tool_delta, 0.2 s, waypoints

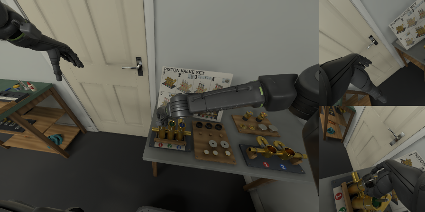R 15 421 338, -1 100 0, -44 0 90, 20, tips 10 18 104, 17 64 105, 5 37 56, -8 33 51, -18 33 46. L -302 173 361, 0 100 0, -15 0 -99, 81, tips 13 10 103, 18 -89 104, 3 -90 105, -11 -90 102, -24 -88 86. Base. Camera 559, 0 68 73, 100 0 0

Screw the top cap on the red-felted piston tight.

R501501500500500524485t508528491i500471490m500500498r500500498l500500500 L499500500500500500500 B500500500
